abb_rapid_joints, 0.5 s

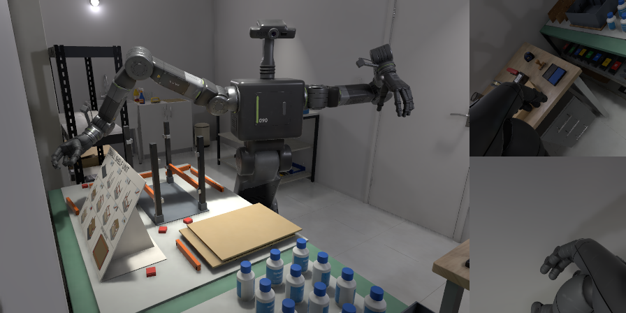R joints -21 122 -92 94 -62 -63 -52, 134 -785 251, 91 -3 -41, -14 -96 -24, 39, tips 15 20 125, 24 73 125, 6 74 125, -9 40 66, -21 39 60. L joints 92 95 -51 131 95 -91 37, 297 369 407, 0 0 -100, -100 0 0, 96, tips 15 12 123, 21 -106 124, 4 -106 125, -13 -107 122, -28 -104 102. Torso joints 387. Base. Camera 1285 -469 598, -93 23 -30, 24 97 0
T_ROB_R: MoveAbsJ [-20.9,122.5,-91.9,93.6,-61.6,-63.4,-52.4], vmax, fine, tool0;
T_ROB_R: g_MoveTo 38.9;
T_ROB_R: Set_thumb [14.7,19.6,124.8];
T_ROB_R: Set_index [23.9,73.4,125.3];
T_ROB_R: Set_middle [6.0,73.7,125.5];
T_ROB_R: Set_ring [-9.5,39.8,65.6];
T_ROB_R: Set_little [-21.1,39.0,59.8];
T_ROB_L: MoveAbsJ [92.0,94.8,-50.6,130.8,95.0,-91.5,36.7], vmax, fine, tool0;
T_ROB_L: g_MoveTo 96.0;
T_ROB_L: Set_thumb [15.1,12.0,123.1];
T_ROB_L: Set_index [21.1,-105.7,124.2];
T_ROB_L: Set_middle [4.0,-106.2,125.3];
T_ROB_L: Set_ring [-12.5,-106.9,121.5];
T_ROB_L: Set_little [-28.1,-104.4,102.2];
Set_torso [387.2];
Set_base [0.0,0.0,0.0];

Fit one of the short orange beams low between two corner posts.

T_ROB_R: MoveAbsJ [-32.0,115.8,-89.7,83.9,-70.6,-56.9,-66.4], vmax, fine, tool0;
T_ROB_R: Set_thumb [14.8,19.5,124.8];
T_ROB_R: Set_index [23.9,73.5,125.3];
T_ROB_R: Set_middle [6.0,73.8,125.5];
T_ROB_R: Set_ring [-9.5,39.8,65.7];
T_ROB_R: Set_little [-20.9,39.1,59.8];
T_ROB_L: MoveAbsJ [92.0,94.8,-50.6,130.8,95.0,-91.6,36.7], vmax, fine, tool0;
